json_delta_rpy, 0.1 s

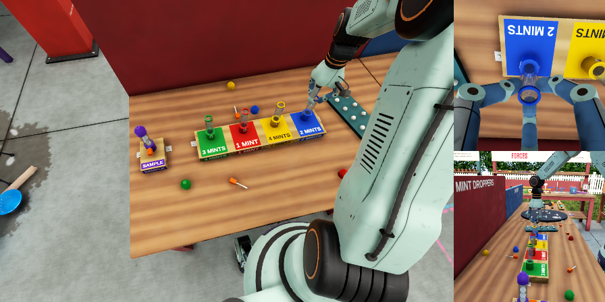R 441 -228 142, -1 0 -100, 48 88 0, 19, tips 0 -18 145, 15 9 145, -15 9 145. Base. Head -14 62. Camera 34 194 685, 45 -11 -88, -24 -97 0

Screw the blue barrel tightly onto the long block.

{"arm": {"position": {"x": 0.3, "y": 0.0, "z": -0.3}, "rotation": {"roll": -0.3, "pitch": -0.2, "yaw": -11.8}, "grip": 0.03}}
